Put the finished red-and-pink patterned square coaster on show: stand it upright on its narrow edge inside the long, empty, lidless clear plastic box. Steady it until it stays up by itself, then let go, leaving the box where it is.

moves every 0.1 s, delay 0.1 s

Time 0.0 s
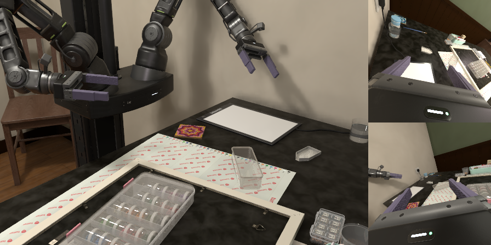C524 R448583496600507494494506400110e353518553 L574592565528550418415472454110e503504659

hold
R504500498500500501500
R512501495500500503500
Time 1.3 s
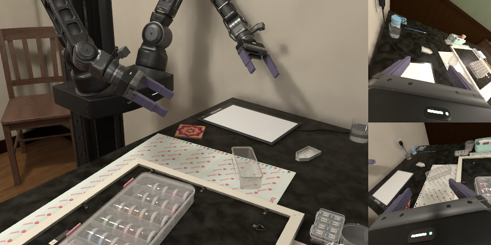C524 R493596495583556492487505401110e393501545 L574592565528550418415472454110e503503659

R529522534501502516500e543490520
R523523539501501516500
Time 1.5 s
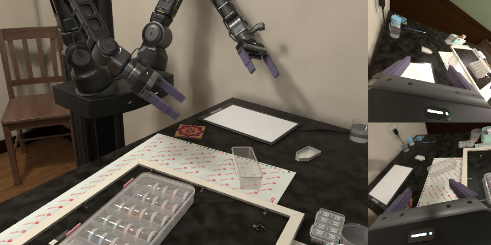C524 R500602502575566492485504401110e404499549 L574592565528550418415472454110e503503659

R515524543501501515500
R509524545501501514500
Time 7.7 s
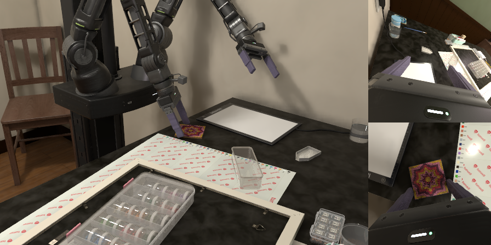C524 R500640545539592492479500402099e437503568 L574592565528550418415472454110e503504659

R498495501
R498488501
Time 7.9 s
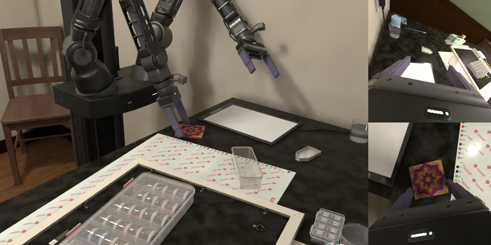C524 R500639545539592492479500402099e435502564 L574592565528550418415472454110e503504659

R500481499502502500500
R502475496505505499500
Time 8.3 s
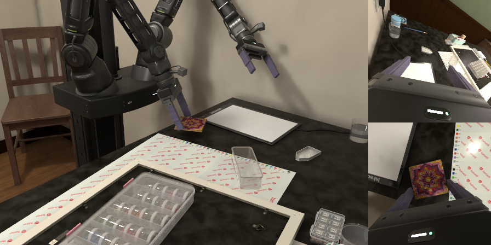C524 R500629544539592495472507404099e419502545 L574592565528550418415472454110e503504659

R505468494518517498500
R507471493519517498500
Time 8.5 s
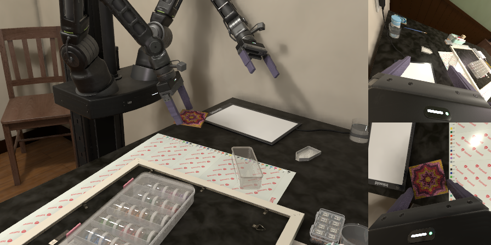C524 R501623543540592500464516408099e415502543 L574592565528550418415472454110e503504659

R507477493516514498500e484505488
R506482493513512498500e487507485
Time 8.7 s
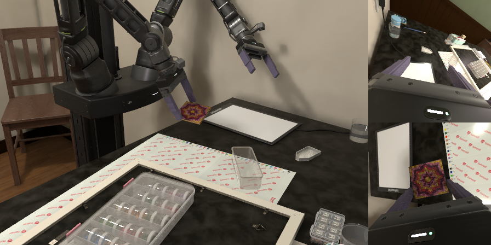C524 R503616541542590509451530418099e408503539 L574592565528550418415472454110e503504659

R505484492512512499500e487509482
R506484490514513499500e487512478
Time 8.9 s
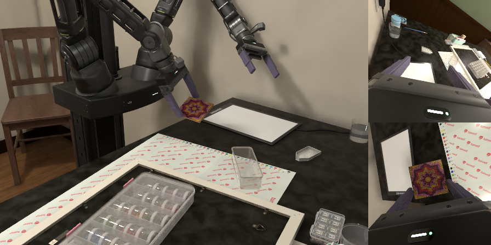C524 R504613539543589513444538426099e405504536 L574592565528550418415472454110e503504659

R508484488515514498500e486515476
R510483486516516498500e486518474
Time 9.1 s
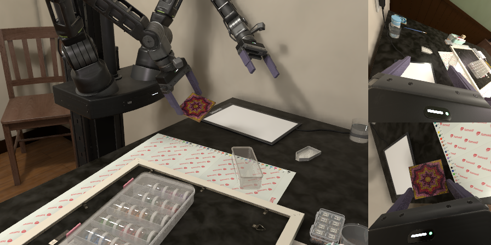C524 R506609536546587518437546438099e401508531 L574592565528550418415472454110e503504659

R511481483519518498500e485521472
R513481480521520497500e485524471
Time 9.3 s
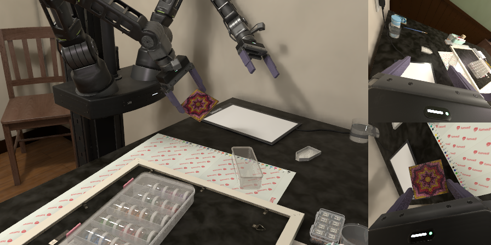C524 R508605533550583523430555454099e398512525 L574592565528550418415472454110e503504659

R514484478521521497500e487526472
R515486477521521497500e488528473
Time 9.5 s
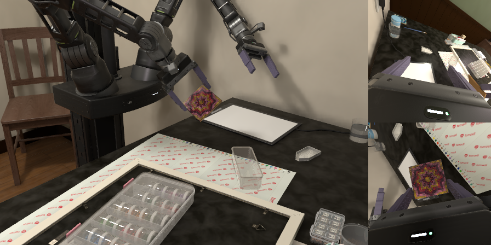C524 R512602527556578528425562476099e395518519 L574592565528550418415472454110e503503659

R515487477521521498500e489531474
R515488476521521498500e490532476
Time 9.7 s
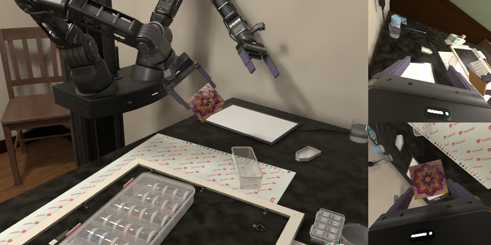C524 R515599522562572531424565499099e393524513 L574592565528550418415472454110e503503659

R516490475521522497500e491532479
R516492475521522497500e492533481
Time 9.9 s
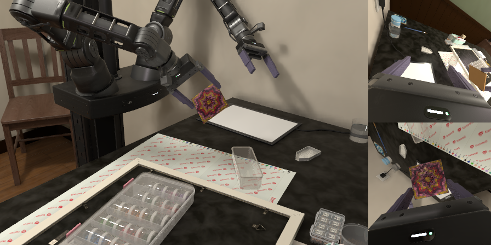C524 R519597516568566531427565522099e391531508 L574592565528550418415472454110e503503659

R516494474521521497500e494532483
R516495473521521497500e496531485
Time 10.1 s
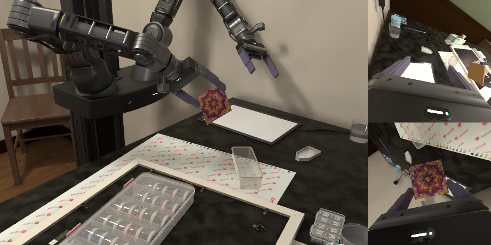C524 R522595510574560530434561544099e390538504 L574592565528550418415472454110e503503659

R516497473521521498500e498528488
R516498472521521498500e500527490
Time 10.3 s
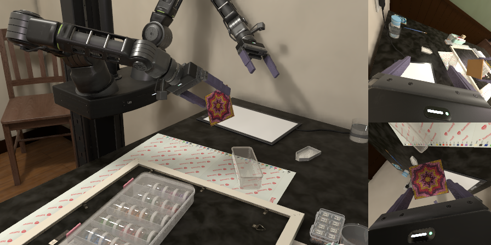C524 R526595504580554527443553563099e389545501 L574592565528550418415472454110e503504659

R516500471521522497500e501526491
R516502470521522497500e503524492
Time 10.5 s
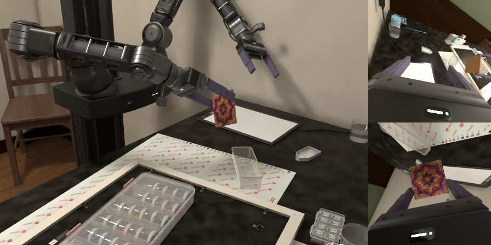C524 R530595498585548522456542580099e390551499 L574592565528550418415472454110e502504659

R516505469521522498500e508520493
R517508469521521498500
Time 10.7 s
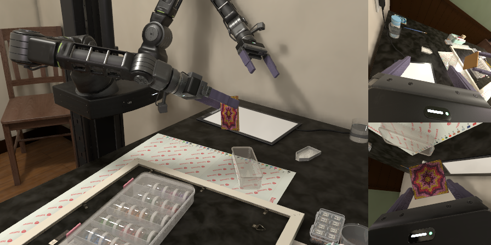C524 R534596490589544515471528592099e391556498 L574592565528550418415472454110e503503659

R517512469521521498500
R516515470519519498500
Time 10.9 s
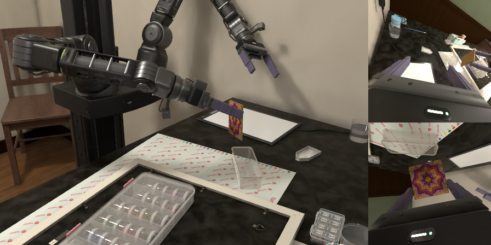C524 R538599483591540508486512598099e394557497 L574592565528550418415472454110e503503659

R513517474512513499500
R510518480506507499500
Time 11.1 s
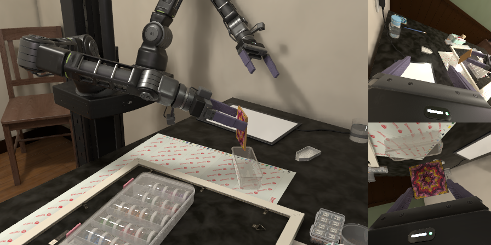C524 R541603477592539502497502600099e398559496 L574592565528550418415472454110e503503659

R506515488
R503511494500501500500
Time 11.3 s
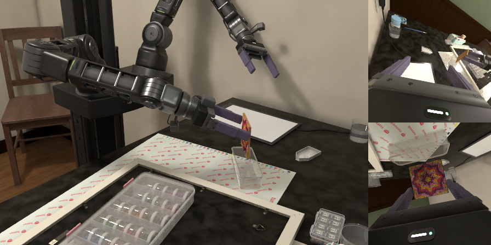C524 R542607474592538501499500600099e400563495 L574592565528550418415472454110e503503659

hold
R500500500
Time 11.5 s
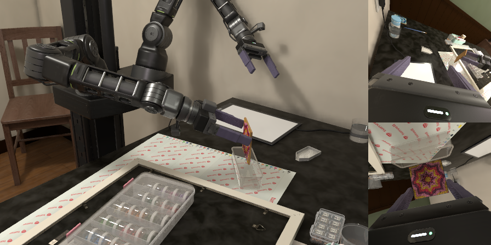C524 R543608473592538500500500600099e400563495 L574592565528550418415472454110e503503659

hold
hold
hold
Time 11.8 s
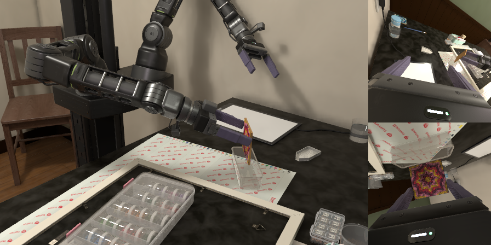C524 R543608473592539500500500600099e400563495 L574592565528550418415472454110e503503659

hold
R499498501
hold
R500498501
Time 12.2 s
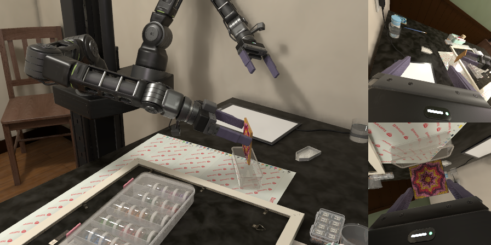C524 R543608473592539500500500600099e400563495 L574592565528550418415472454110e503503659

hold
hold
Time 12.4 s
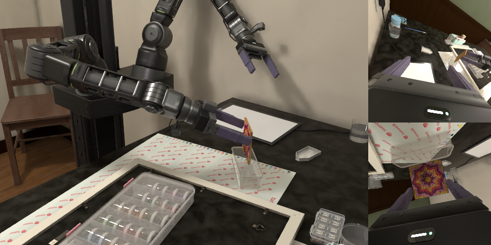C524 R543608473592539500500500600099e400563495 L574592565528550418415472454110e503503659

hold
hold
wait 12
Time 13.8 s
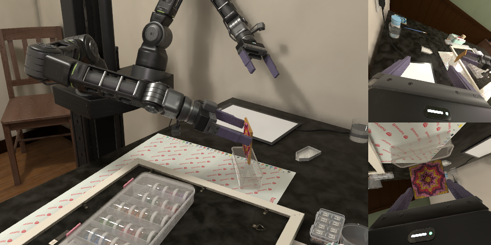C524 R543608473592539500500500600099e400563495 L574592565528550418415472454110e503503659

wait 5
R499505501
R499511500
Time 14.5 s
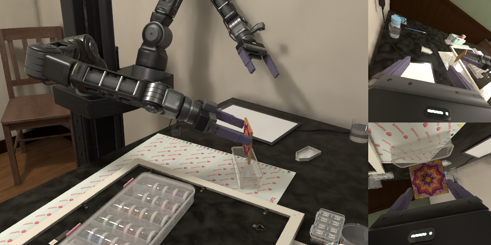C524 R543609474592539501499500600099e400564495 L574592565528550418415472454110e503503659

R500515500
R500517501
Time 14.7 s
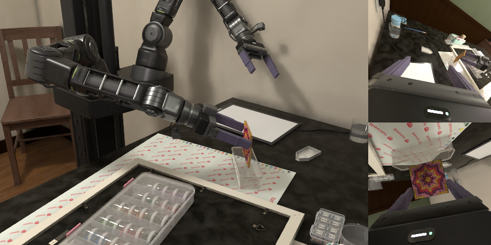C524 R543611473592538501500500600099e401565495 L574592565528550418415472454110e503503659

R499517500
R499515500
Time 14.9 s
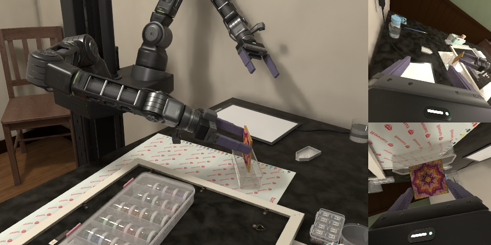C524 R543616473592538501499500600099e401568495 L574592565528550418415472454110e503503659

R499511500
R499509501
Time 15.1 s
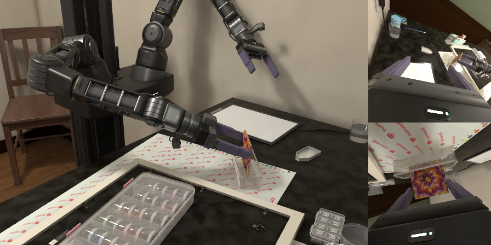C524 R543619473592538501499500600099e401572495 L574592565528550418415472454110e503503659

R499506501
R499503501
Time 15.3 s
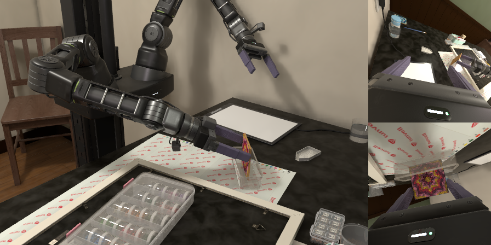C524 R543621473592538501499500600099e401573495 L574592565528550418415472454110e503503659

hold
R500499500499500501500
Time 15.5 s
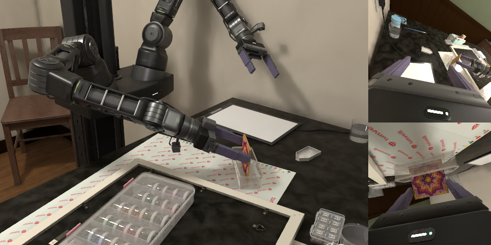C524 R543621473592538500500500600099e401573495 L574592565528550418415472454110e503503659

R500499500
R499499501500500500500
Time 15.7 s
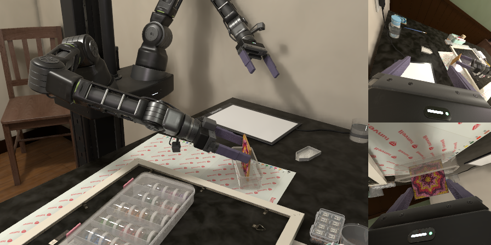C524 R543621473592539500500501600099e402572495 L574592565528550418415472454110e503503659

hold
hold
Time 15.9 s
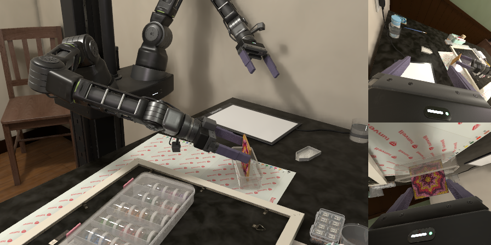C524 R543621473592539500500500600099e401572495 L574592565528550418415472454110e503503659

hold
R500500501
R500501501
hold
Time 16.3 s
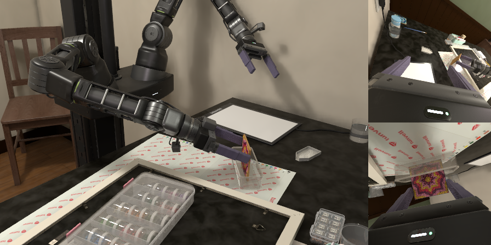C524 R543622473592539500499500600099e401573495 L574592565528550418415472454110e503503659

R499500500500500500511
R499499500
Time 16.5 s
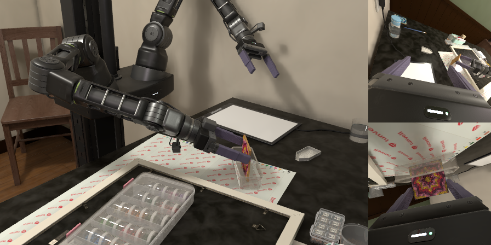C524 R543622473592539500499500600099e401573495 L574592565528550418415472454110e503503659

hold
hold
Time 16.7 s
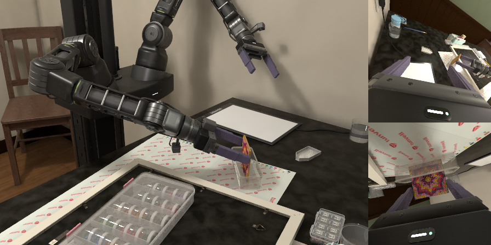C524 R543622473592539500500500600102e401573495 L574592565528550418415472454110e503503659

hold
hold
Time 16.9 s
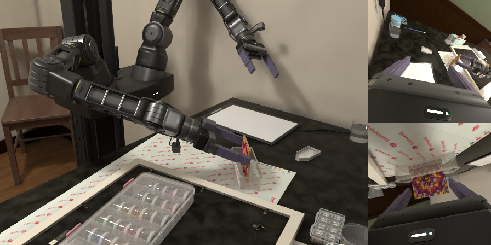C524 R543622473592539500499500600110e401573495 L574592565528550418415472454110e503503659

R499499501
R496498501
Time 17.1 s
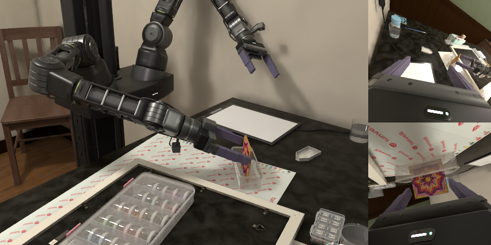C524 R543622473592539500499500600110e401573495 L574592565528550418415472454110e503503659

R492496501
R485492500
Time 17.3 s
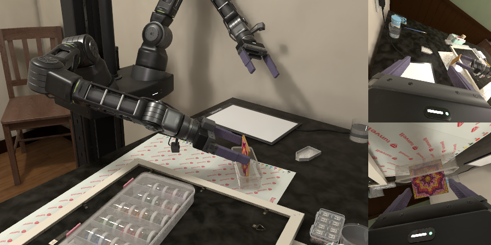C524 R541621473592539500500500600110e400572495 L574592565528550418415472454110e503503659

R479487500
R473481500
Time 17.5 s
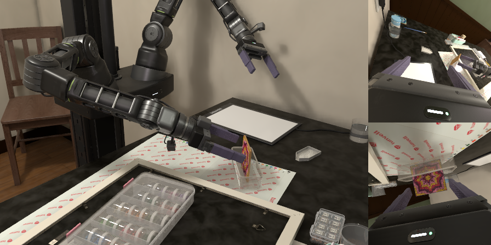C524 R537619473592539500500500600110e395570495 L574592565528550418415472454110e503503659

R471477501
R473473501
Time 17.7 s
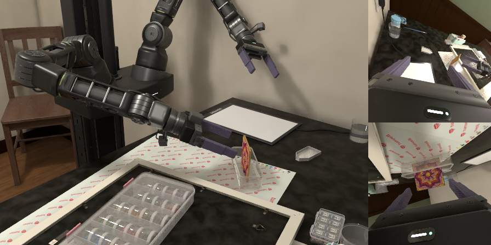C524 R530614473592539500500500600110e389566496 L574592565528550418415472454110e503503659

R477471501e476490507
R483475501
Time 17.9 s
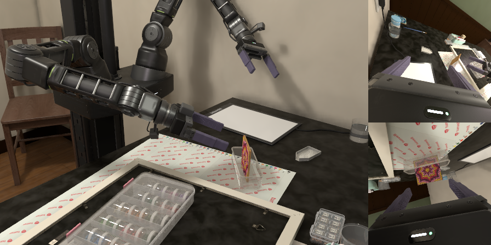C524 R525608473592539500500500600110e383563498 L574592565528550418415472454110e503504659

R489481500
R495489500
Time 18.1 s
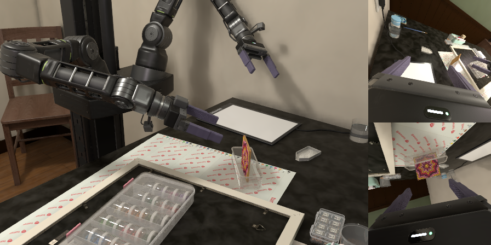C524 R522604473592539500500500600110e381561499 L574592565528550418415472454110e503504659

R499496501
hold
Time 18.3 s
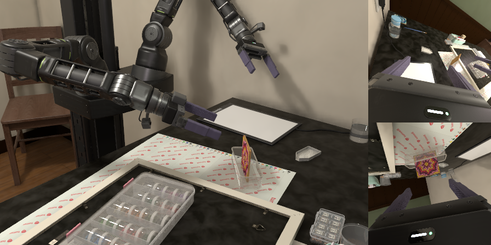C524 R522603473592539500500500600110e380561499 L574592565528550418415472454110e503504659

hold
hold
hold
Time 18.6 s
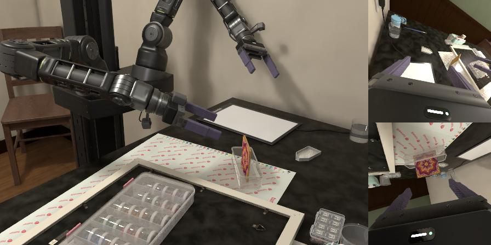C524 R522603473592539500500500600110e380561499 L574592565528550418415472454110e503504659

hold
hold
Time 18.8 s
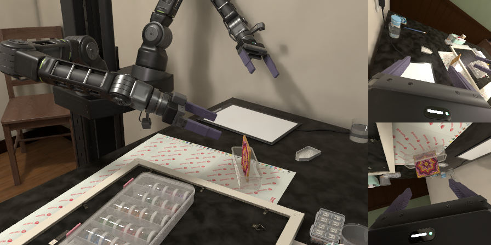C524 R522603473592539500500500600110e380561499 L574592565528550418415472454110e503504659

hold
hold
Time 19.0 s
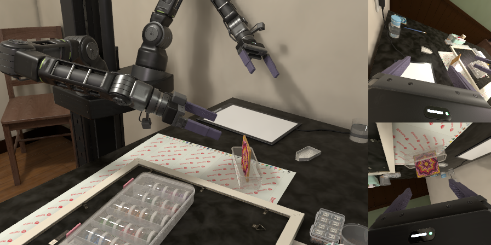C524 R522603473592539500500500600110e380561499 L574592565528550418415472454110e503504659

hold
hold
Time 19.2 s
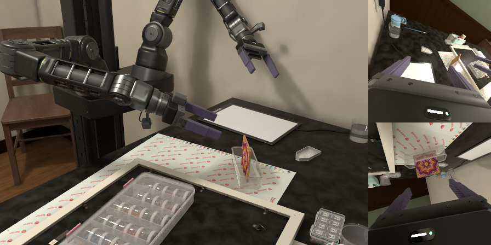C524 R522603473592539500500500600110e380561499 L574592565528550418415472454110e503504659

hold
hold
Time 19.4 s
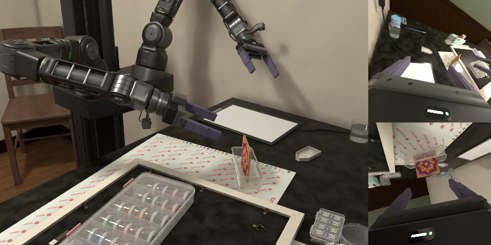C524 R522603473592539500500500600110e380561499 L574592565528550418415472454110e503504659

hold
hold
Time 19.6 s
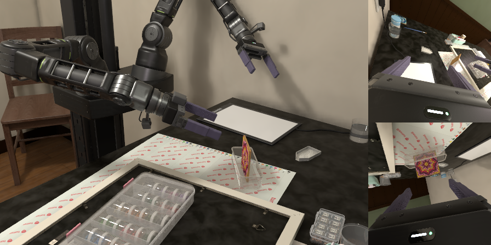C524 R522603473592539500499500600110e380561499 L574592565528550418415472454110e503504659

done
